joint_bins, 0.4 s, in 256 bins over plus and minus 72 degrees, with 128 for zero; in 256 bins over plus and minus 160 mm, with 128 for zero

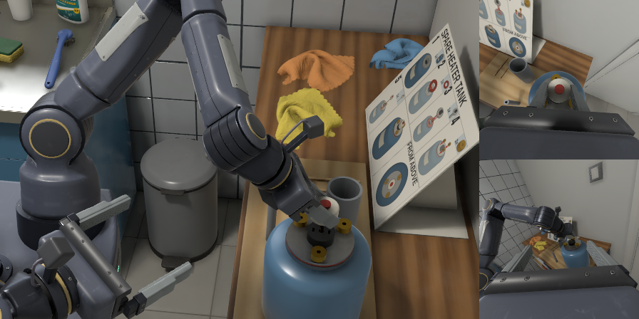R joints 5 -34 -12 143 67 56 81, 299 -138 1173, 63 77 -14, 74 -64 -21, 110. L joints 7 41 55 106 88 -78 100, 525 80 1030, 62 22 -75, 33 -94 0, 43. Torso joints 503. Base. Camera 448 -664 1773, -6 75 -66, 100 10 2

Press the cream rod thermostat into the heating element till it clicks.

128 128 128 128 128 128 128 255 128 131 125 131 124 130 133 78 128 128 128 128
